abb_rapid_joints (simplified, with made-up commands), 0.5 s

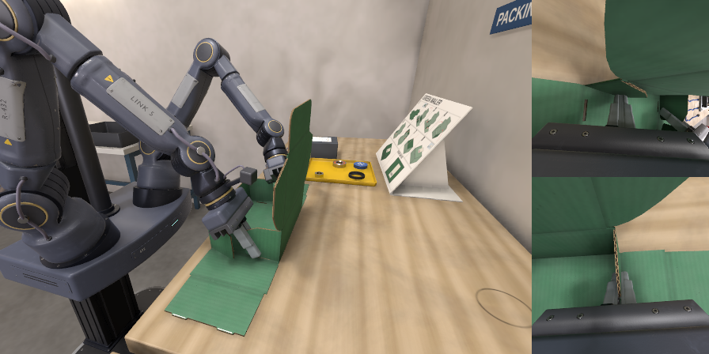R joints -39 31 -25 114 -50 18 59, 511 -110 23, 52 0 -85, 0 -100 0, 2. L joints -3 32 -1 105 50 25 -38, 543 77 34, 41 -60 -69, -2 -76 65, 0. Torso joints 430. Base. Camera 664 -503 359, -28 88 -38, 95 30 -2
T_ROB_R: MoveAbsJ [-39.2,31.3,-25.4,113.8,-49.7,18.4,59.3], v10, fine, tool0;
T_ROB_R: g_MoveTo 2.3;
T_ROB_L: MoveAbsJ [-2.7,32.1,-1.3,105.2,50.4,24.9,-38.1], v10, fine, tool0;
T_ROB_L: g_MoveTo 0.0;
Set_torso [429.6];
Set_base [0.0,0.0,0.0];

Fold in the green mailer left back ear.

T_ROB_R: MoveAbsJ [-38.3,32.4,-25.1,113.7,-49.3,18.1,59.1], v20, fine, tool0;
T_ROB_R: g_MoveTo 0.0;
T_ROB_L: MoveAbsJ [5.2,28.6,-6.4,100.8,40.5,48.5,-36.4], v200, fine, tool0;
